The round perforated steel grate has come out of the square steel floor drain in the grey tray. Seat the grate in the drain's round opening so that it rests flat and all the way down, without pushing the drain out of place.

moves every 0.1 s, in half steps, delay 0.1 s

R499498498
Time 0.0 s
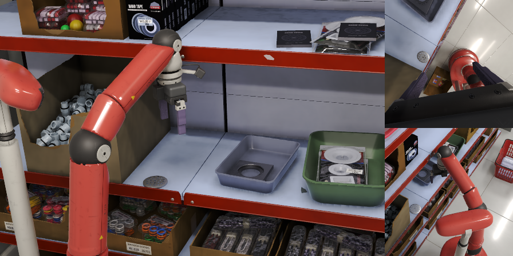C524 R481677649500600500542500409110e434663591

R493512501502496499500
R484534505503488495500
R475558513506480492500
R466578525510472490500
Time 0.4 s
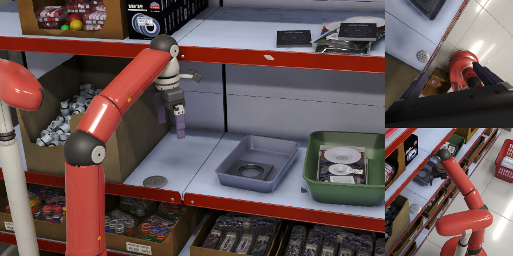C524 R478684650503600502550500413110e428662587

R464590535508468488500
R463592543508466488500
R465592552510464490500
R469590557509466492500
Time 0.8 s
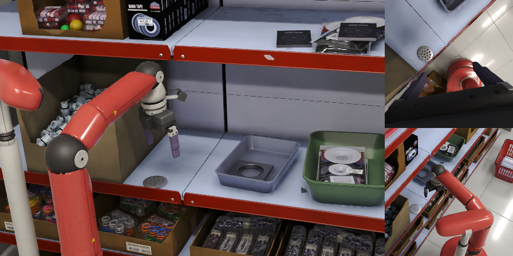C524 R470704660510599510570500428110e420662581

R471584562508466494500
R473580568506466495500
R476574569505468496500
R482564564503474497500
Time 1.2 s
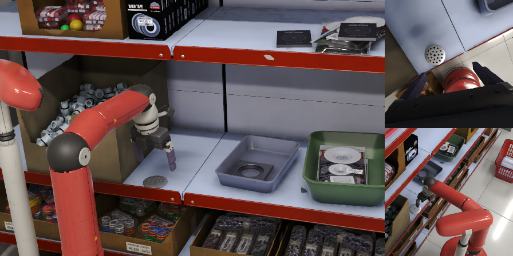C524 R464722674510598517585500448110e424662585

R487546550502480499500
R491528533503488500500
R495514519503494500500
R499506508502496499500
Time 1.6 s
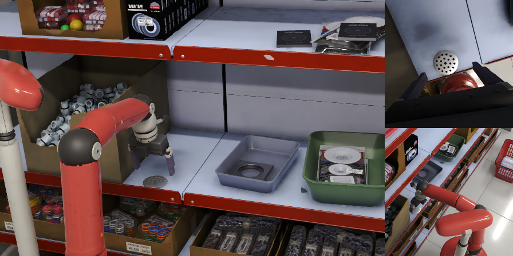C524 R462730683509598519590500457110e428663590

hold
hold
R499498498
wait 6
R500498497
R500496497
hold
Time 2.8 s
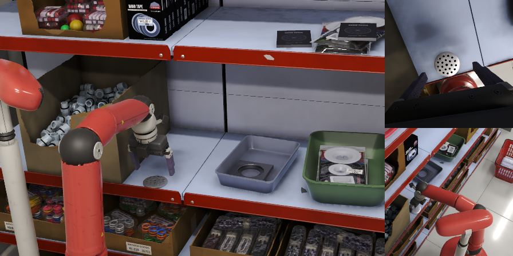C524 R462730683509598519591500458110e428663590

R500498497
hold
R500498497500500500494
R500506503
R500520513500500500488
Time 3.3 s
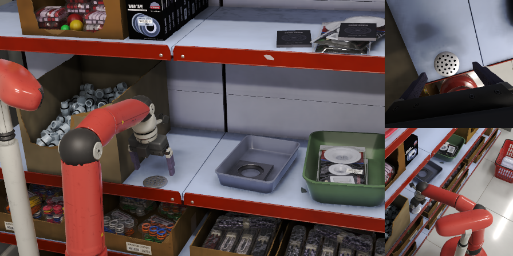C524 R462730683509598519591500458105e428663591

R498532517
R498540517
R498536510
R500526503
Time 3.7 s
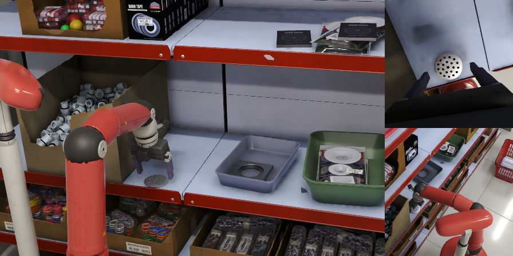C524 R462737687509598518591500458098e431663594

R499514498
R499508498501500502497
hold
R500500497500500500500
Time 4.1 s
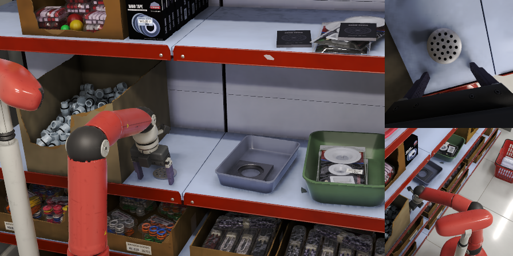C524 R462741687508598519591500458095e431663595

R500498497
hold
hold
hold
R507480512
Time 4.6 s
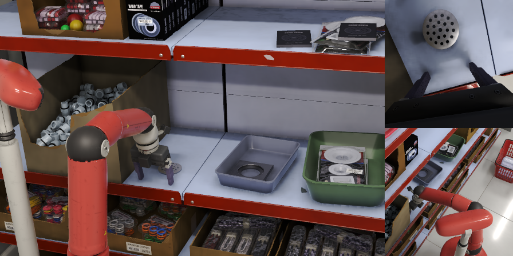C524 R462741687509598519591500458095e431663595

R515466531500500500503
R530472558
R540488581
R542502582
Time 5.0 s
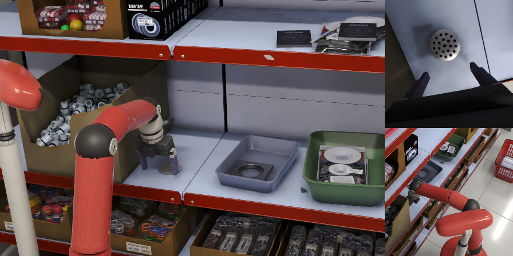C524 R468735699508598518591500458098e439666605

R535510567502500499500
R520516538
R507520512
R500514500502500499497
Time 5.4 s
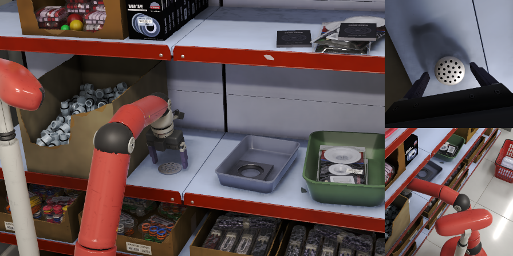C524 R473739709509598519591500458098e445670614

R499508498500500500497
hold
R500500497
hold
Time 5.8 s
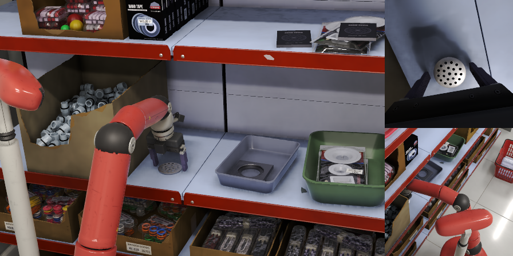C524 R473740709509598518591500458095e445671614

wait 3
R499498498502500499460
R499498498502500499460
R499498498500500500460
R500498497500500500460
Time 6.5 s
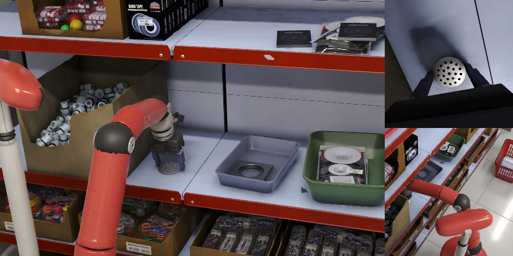C524 R473740709509598519591500458076e445670614

R500498497500500500490
R500498497500500500490
R500486497500500500490
R502466493
R507440486
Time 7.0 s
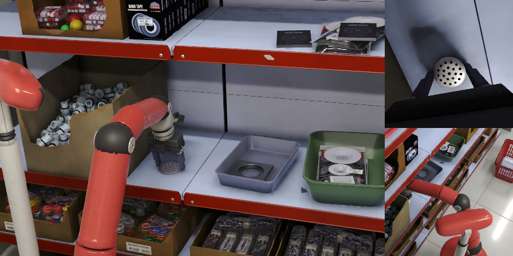C524 R473739708509598519591500458076e444670613

R516418482501502502500
R538422477501508502500
R569446474500514500500
R593474475500518500500
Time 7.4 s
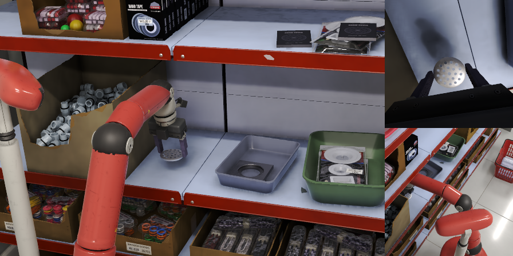C524 R479724704509598519589500454076e445669611

R603490478500520500500
R605496476499522498500
R606498478499522498500
R603498478502522499500
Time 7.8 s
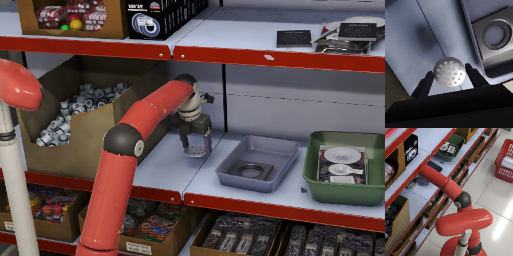C524 R502722700512598516581500441076e454673614

R603498478502520499500
R605500476500520500500
R603502478500520500500
R590514481502518499500
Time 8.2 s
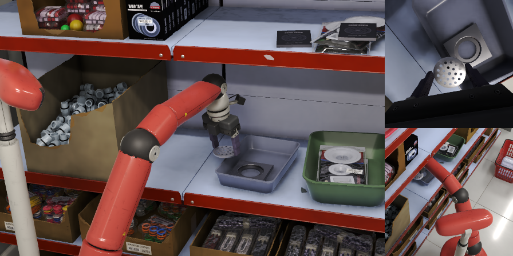C524 R524722695514598515571500430076e465680619

R567534484500514497500
R541540490499508498500
R519534495500504500500
R506520498
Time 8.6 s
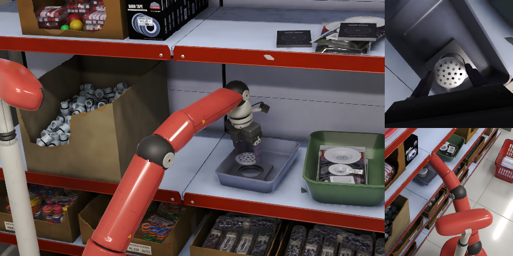C524 R537729693516598513565500424076e470684621

R500510497
R499504498
hold
hold
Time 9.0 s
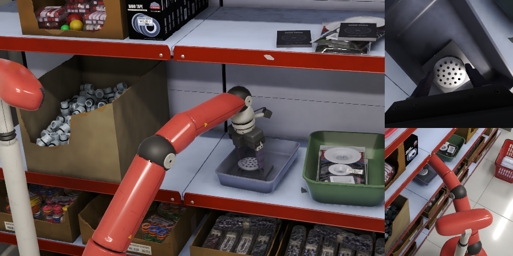C524 R538732693516598513564500423076e470684620

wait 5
R500510497
R500520497
R500520497
R497512497
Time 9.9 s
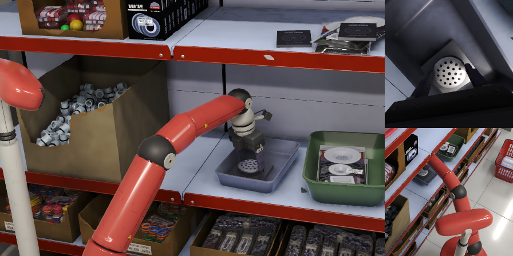C524 R538735693516598513564500424076e470684620

R499510498
R499508498
hold
hold
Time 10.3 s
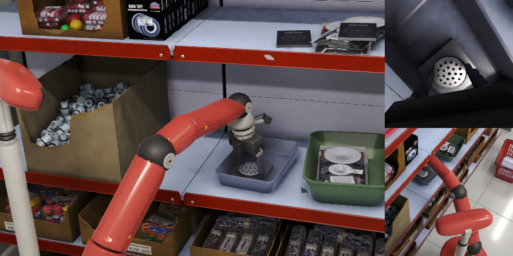C524 R538737693516598513564500423076e470684620

hold
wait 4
R500498497500500500516
hold
hold
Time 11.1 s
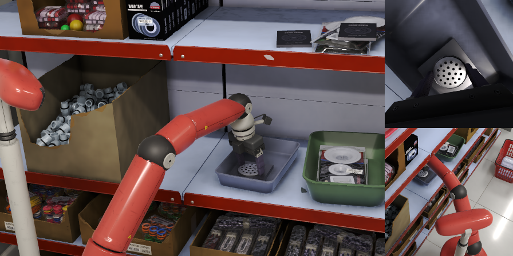C524 R538737693516598513564500423084e470684620

hold
R499486498
R499466498
R495442494
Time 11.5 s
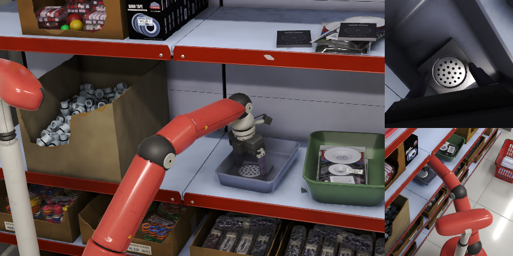C524 R538735693516598513564500423092e470684620

R488422489
R477422478
R465440464
R464464462
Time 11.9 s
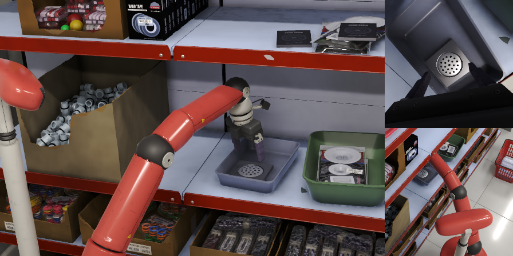C524 R534721690516598513564500423092e466680617

R470482470
R482494481
R491496489
R495498494
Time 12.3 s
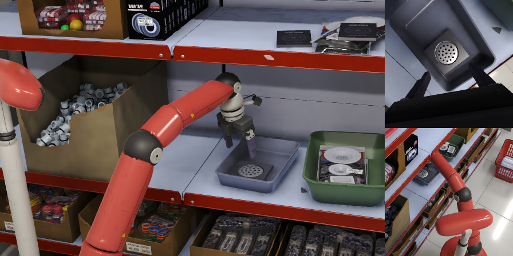C524 R529717684516598513564500423092e462676613

hold
hold
hold
hold
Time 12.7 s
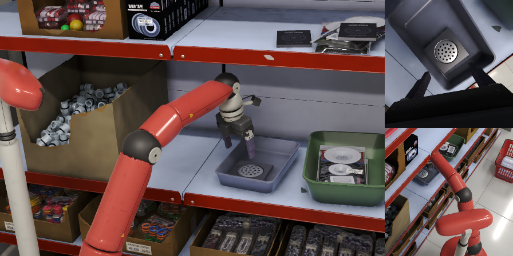C524 R529717684516598513564500423092e462676612

hold
hold
hold
hold
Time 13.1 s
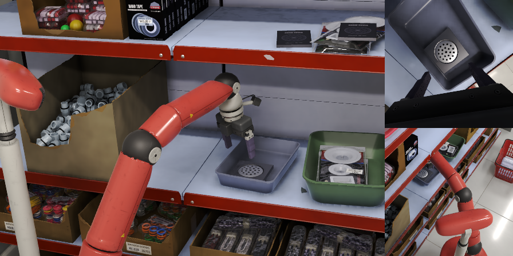C524 R529717684516598513564500423092e462676612

hold
hold
hold
hold
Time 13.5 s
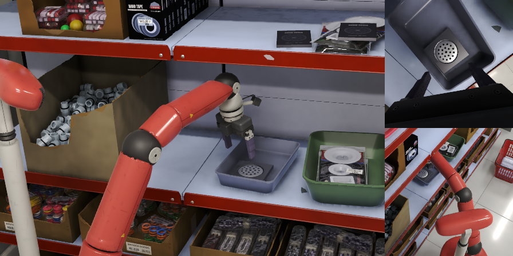C524 R529717684516598513564500423092e462676612

done
